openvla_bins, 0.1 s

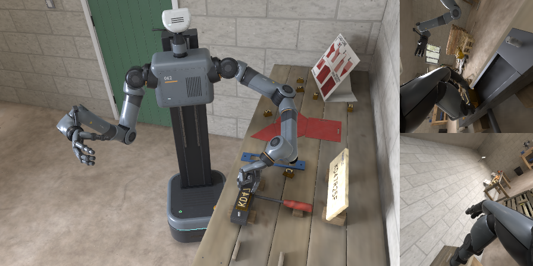R -364 48 1156, 97 21 -14, -23 49 -84, 96, tips 17 -13 122, 29 106 123, 6 107 125, -18 107 121. L 192 230 1299, -13 99 8, 98 14 -15, 18, tips 17 -23 123, 26 -70 125, 6 -45 63, -14 -42 57. Base. Camera 1056, -8 -80 -60

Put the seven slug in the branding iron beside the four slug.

128 128 128 128 128 128 255 128 128 128 128 128 128 128 128 128 128 128 128 128 128 128 128 128 128 53 128 130 128 128 126 128 128 128 128 128 128 128 128 128 128
